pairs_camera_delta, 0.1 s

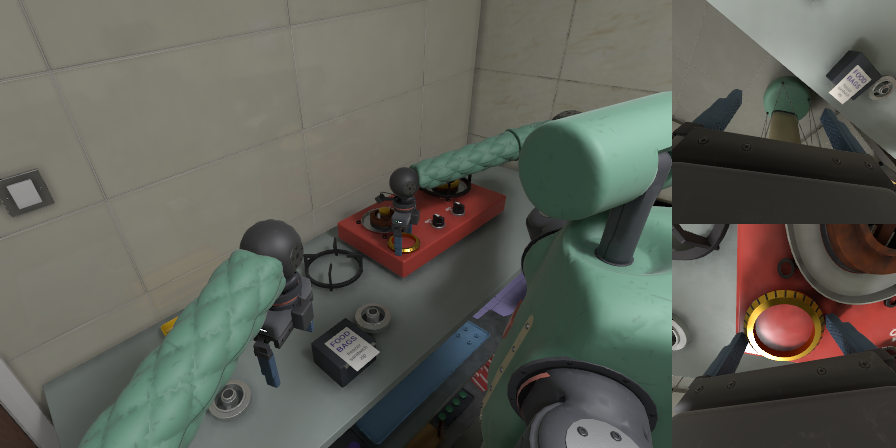R 215 54 1301, 8 84 54, 39 -52 76, 110. L -75 212 688, 8 84 54, 40 -52 75, 110. Base. Camera 863, -7 -84 -54

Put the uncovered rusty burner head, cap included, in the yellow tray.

R: position x=-1 y=-11 z=-7 rotation rx=+0.0 ry=+0.0 rz=+0.0 | L: position x=+0 y=+0 z=+0 | base forward=+0 left=+0 turn_left=+0.0
